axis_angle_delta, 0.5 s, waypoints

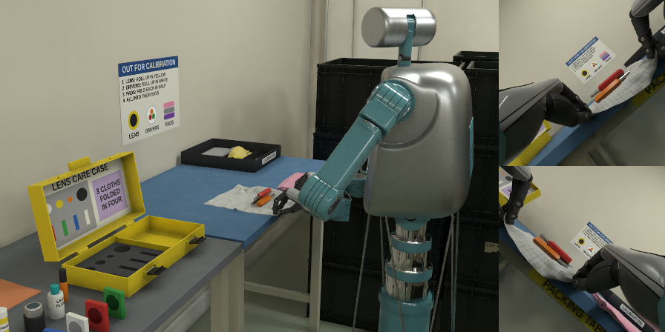R 415 -88 832, 75 10 -65, 65 9 76, 0, tips 15 39 125, 21 50 125, 3 47 125. L 413 99 832, 75 -11 -66, -65 10 -75, 0, tips 14 -41 125, 22 -49 125, 3 -47 125. Base. Camera -197 1781 1462, 38 -89 -26, -92 -39 1

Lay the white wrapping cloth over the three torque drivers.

right position: 5.6 -0.4 5.3; rotation: -0.12 0.99 -0.07 33.3; gripper: 0.1; thumb: 0.4 3.3 -1.5; index: -0.3 -2.1 -1.0; middle: 0.2 -0.9 -0.5
left position: 5.8 0.3 5.3; rotation: 0.12 0.99 0.06 33.1; thumb: 0.4 -3.0 -1.4; index: -0.4 1.9 -1.0; middle: 0.2 0.9 -0.5
base: 0.0 0.0 0.0
